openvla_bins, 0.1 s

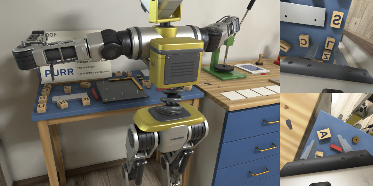R 257 -97 1239, 25 94 23, -54 33 -77, 66. L -480 -76 1125, -1 91 40, -97 9 -22, 50. Base. Camera 490, 1 -91 -41

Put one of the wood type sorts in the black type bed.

131 129 128 128 126 126 153 123 132 133 128 128 128 117 128 128 128
